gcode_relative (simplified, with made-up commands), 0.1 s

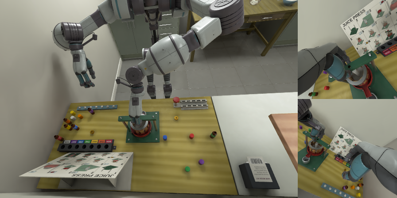R 538 -351 368, 3 0 -100, 100 0 3, 41, tips 21 27 153, 34 89 154, 9 88 155. L 711 -98 223, 1 0 -100, -100 0 -1, 23, tips 21 -36 153, 34 -79 154, 9 -80 154. Base. Camera 1045 54 899, -55 -12 -82, -2 99 -13

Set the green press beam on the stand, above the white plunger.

T1 G91 G1 X0.0 Y0.0 Z0.0 A0.0 B0.0 C0.0 S40.6
T2 G91 G1 X-0.1 Y0.0 Z-0.7 A0.0 B0.0 C0.0 S7.6
